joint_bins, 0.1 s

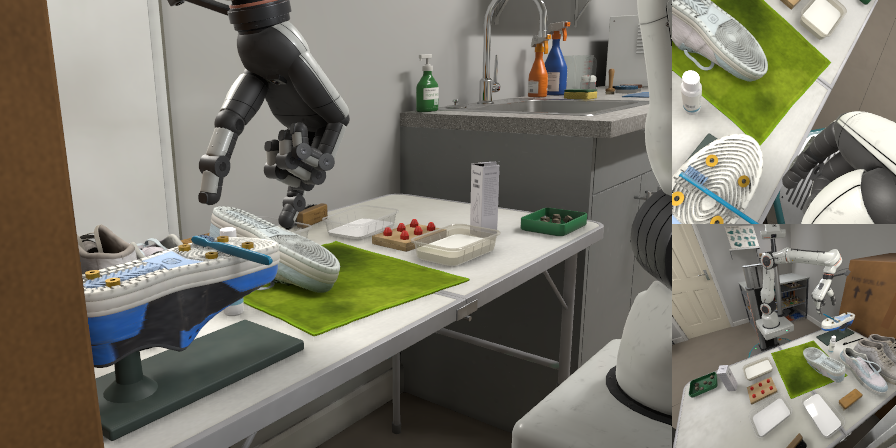R joints -39 5 92 -46 111 95, 453 291 916, 0 41 -91, -1 -91 -41, 67, tips 21 3 177, 22 121 178, 9 62 106, -14 57 94, -30 56 85. Torso joints 282. Base. Camera -112 767 1072, 66 -71 -24, -74 -67 -3

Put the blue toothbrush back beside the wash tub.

142 116 145 161 102 125 97 128 130 128 128 125 124 128 128 128 128 128 128 128 128 128 128 128 128 128
